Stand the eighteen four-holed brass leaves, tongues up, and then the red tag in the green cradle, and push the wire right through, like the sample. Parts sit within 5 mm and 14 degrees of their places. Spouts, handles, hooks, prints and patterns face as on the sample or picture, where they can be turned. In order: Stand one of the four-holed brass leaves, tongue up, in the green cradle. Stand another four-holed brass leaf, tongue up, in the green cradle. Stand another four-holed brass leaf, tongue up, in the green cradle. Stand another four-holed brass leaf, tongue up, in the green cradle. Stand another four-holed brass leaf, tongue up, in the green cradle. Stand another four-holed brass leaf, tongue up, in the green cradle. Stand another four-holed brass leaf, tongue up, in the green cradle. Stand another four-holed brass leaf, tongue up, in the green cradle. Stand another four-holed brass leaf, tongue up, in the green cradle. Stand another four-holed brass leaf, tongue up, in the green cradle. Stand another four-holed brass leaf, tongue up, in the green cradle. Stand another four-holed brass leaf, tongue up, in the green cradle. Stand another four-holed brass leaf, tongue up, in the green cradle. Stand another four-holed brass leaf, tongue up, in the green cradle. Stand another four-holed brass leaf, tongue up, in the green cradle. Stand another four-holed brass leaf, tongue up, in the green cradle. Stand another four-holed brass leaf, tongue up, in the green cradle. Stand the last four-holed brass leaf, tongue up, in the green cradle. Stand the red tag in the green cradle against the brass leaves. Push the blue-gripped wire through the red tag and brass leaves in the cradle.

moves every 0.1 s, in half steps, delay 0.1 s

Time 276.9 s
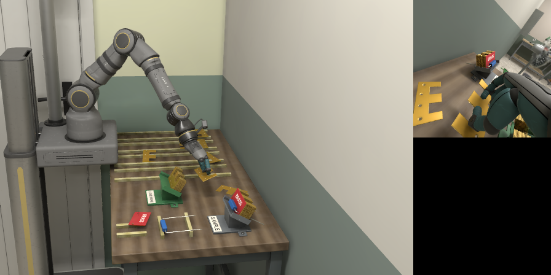C521 R506677620532594507531497405010t515523591i515554592m506537553e437584679

R458452476511506463500
R454458477512506459500e492496531
R448464482512506458500
R445470488513508456500
R444480493513508456500
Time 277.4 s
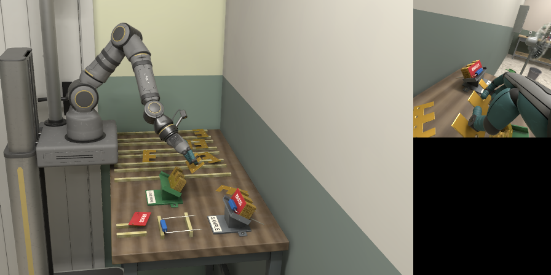C521 R497667616559579513525497403010t515523591i515554592m506537553e434581687

R445490498512506458500
R453508501511504463500
R458524504510504469500
R471532505508502477500
R477530504507502483500
